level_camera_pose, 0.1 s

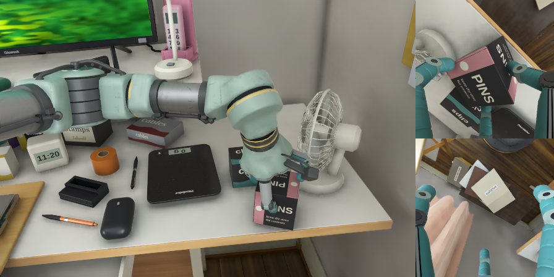R 80 236 29, 0 100 0, -12 0 99, 142, tips 0 -82 147, 71 41 147, -71 41 147. L 102 427 516, 23 93 28, -25 33 -91, 79, tips 0 42 146, 47 -28 144, -41 -21 146. Camera 503, -4 51 86, 100 7 0
R520559257500600500488500599142t500500500i500500500m500500500 L526607379523593528475533409079t500500500i500500500m500500500

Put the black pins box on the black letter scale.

R520559258 L525606379518595526474530408081t500502500i501500500m499499500
